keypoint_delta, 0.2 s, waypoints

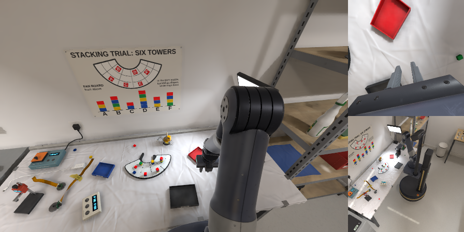R 166 685 400, -1 99 10, 100 0 1, 28. Base. Head -8 38. Camera 758, 0 62 79, 100 0 0

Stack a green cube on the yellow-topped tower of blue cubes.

R553504492502501490501500497 B500500500
